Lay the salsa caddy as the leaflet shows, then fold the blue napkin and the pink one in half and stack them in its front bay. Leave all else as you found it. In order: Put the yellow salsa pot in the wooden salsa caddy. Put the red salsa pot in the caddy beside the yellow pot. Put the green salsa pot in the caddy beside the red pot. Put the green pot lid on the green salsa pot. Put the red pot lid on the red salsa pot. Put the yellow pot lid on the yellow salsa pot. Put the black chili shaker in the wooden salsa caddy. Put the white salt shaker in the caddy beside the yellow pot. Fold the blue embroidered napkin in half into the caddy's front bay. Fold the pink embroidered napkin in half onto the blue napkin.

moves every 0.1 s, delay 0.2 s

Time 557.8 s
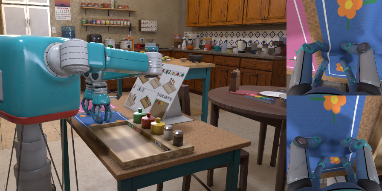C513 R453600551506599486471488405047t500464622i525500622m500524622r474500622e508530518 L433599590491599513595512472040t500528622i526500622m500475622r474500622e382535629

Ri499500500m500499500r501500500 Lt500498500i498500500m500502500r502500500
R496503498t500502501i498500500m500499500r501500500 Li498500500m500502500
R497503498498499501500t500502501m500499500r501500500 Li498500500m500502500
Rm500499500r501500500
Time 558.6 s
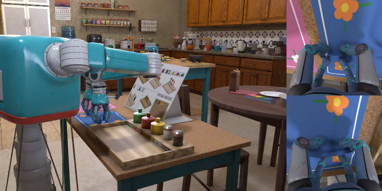C513 R452600551505599486471488405041t500467622i522500622m500522621r476500622e507531519 L433599589490599512595513473032t500524622i522500621m500479621r478500621e383535629

R497502499499500499500t500514496i484500493m500484493r516500493 L500499497t500489496i485500493r515500493
R498500501t500509497i489500496m500489496r510500496 L501499497t500492497i490500496m500510496r509500496
R498499502t500506498i488500495m500488495r507500498 L501499497i489500495m500511495
R499499502t500505499i487500494m500487493r508500497 L501499498t500494498i488500495r508500497
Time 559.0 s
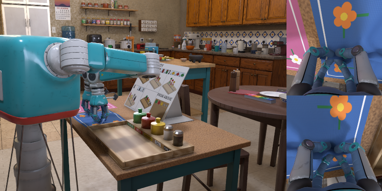C513 R451601551508599486471489405010t500485618i509500617m500508617r494500615e506531520 L432600588493599514596511473006t500511617i510500617m500491617r493500615e383536628

R499499502i486500492m500486492r509500496 L501499498i487500494m500512493
Rt500504499i485500492m500485492r510500495 Lt500493497i487500493m500513493r509500496
Rt500505498i484500491m500484491 Lt500492496i486500492m500514492
R499499499r511500494 Lr510500494
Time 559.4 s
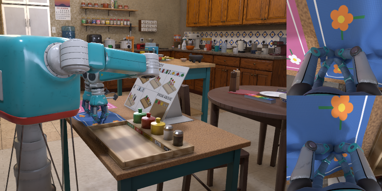C513 R450601552508599486471488405007t500488618i509500619m500508619r495500617e505531521 L433600587493599514596511473006t500510619i509500618m500492618r494500617e384536628

Rt500506498i483500490m500483490 Lt500491496i485500492
Rt500506497r512500493 Lm500515491
Rt500507497i482500489m500482489 Lr511500493
Rr513500492 Lt500491495i484500491
Lt500490495m500516490r512500493
R500497500t500508496m500481488 L499497499
R500495500i481500489 L499494499
R499493499i481500488r514500491 L500492500i483500490r513500492
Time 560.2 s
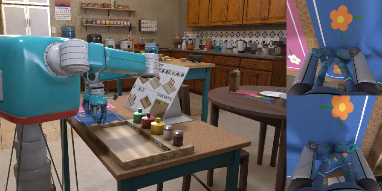C513 R450601552508599486471488405006t500488619i509500620m500508620r495500618e506531521 L433600587493599514596511473005t500510620i509500620m500492620r494500618e384536628

R499491499 L500491500t500489494m500517490
R500489499m500480487 L499489500m500517489
R500488500 L499488500
R500487500 L500488499i482500489m500518488r514500491
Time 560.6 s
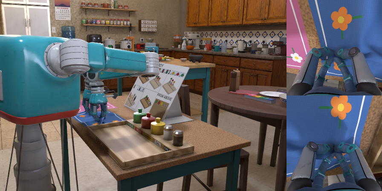C513 R450598552507599486471488405006t500488619i509500621m500508621r495500618e506529521 L433597587493599514596511473005t500510620i509500620m500492620r494500619e384534628

R500488499t500509495i480500487 L500488499
R500492499 L499491499t500488493
R499496499
hold
